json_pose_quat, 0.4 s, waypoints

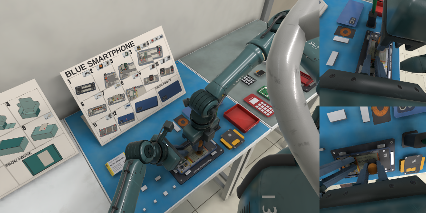R 351 -187 852, 0 0 -100, -20 -98 0, 23. L 382 -135 847, -18 -69 -71, -97 25 0, 13. Base. Camera 151 191 1525, 46 -48 -75, -77 -64 -7
{"right": {"position": [0.351, -0.187, 0.852], "rotation": [0.001, 0.995, -0.103, 0.000], "gripper": 0.023}, "left": {"position": [0.382, -0.135, 0.847], "rotation": [0.304, 0.566, -0.730, 0.234], "gripper": 0.013}, "base": [0.000, 0.000, 0.000]}

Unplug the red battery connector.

{"right": {"position": [0.352, -0.186, 0.839], "rotation": [-0.001, 0.994, -0.105, 0.003], "gripper": 0.000}, "left": {"position": [0.381, -0.140, 0.840]}}
